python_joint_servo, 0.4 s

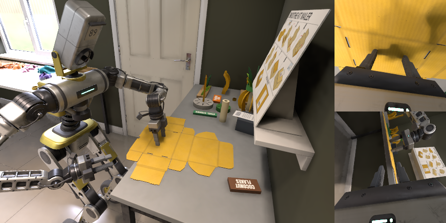R joints -21 65 -34 128 23 21 98, 295 -109 821, 55 84 0, 0 0 100, 34. L joints 65 34 -67 112 64 -103 76, 427 121 836, 16 2 -99, -12 99 0, 70. Torso joints 321. Base. Camera 795 -565 1407, -39 79 -47, 89 45 2
right.servo_j([-0.369, 1.133, -0.596, 2.239, 0.403, 0.373, 1.715])
right.gripper.move(0.034)
left.servo_j([1.136, 0.601, -1.170, 1.953, 1.122, -1.792, 1.322])
left.gripper.move(0.070)
torso.move(0.321)
base.move(0.000, 0.000, 0.000)

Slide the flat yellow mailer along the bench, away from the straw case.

right.servo_j([-0.116, 1.113, -0.756, 2.175, 0.337, 0.343, 1.856])
right.gripper.move(0.031)
left.servo_j([1.174, 0.604, -1.188, 1.956, 1.174, -1.792, 1.342])
